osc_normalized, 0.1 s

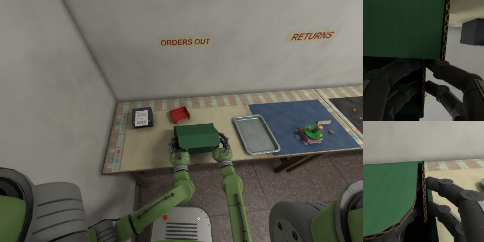R 487 -171 909, 98 12 -16, 11 -99 -4, 0, tips 18 -6 146, 18 8 146, -18 9 147, -18 -5 146. L 460 33 907, 98 14 -16, -15 99 -3, 0, tips 19 7 147, 18 -7 146, -18 -7 146, -18 7 146. Base. Camera 103 2 1570, 59 2 -81, 3 -100 0

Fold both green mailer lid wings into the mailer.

[0.005, -0.002, -0.003, 0.000, 0.000, 0.000, 1.00, 0.000, 0.000, 0.000, 0.000, 0.000, 0.000, 0.000, 0.000, 0.000, 0.000, 0.000, 0.000, -0.003, -0.002, 0.000, 0.007, -0.003, -0.002, 1.00, 0.000, 0.000, 0.000, 0.000, 0.000, 0.000, 0.000, 0.000, 0.000, 0.000, 0.000, 0.000, 0.000, 0.000, 0.000]
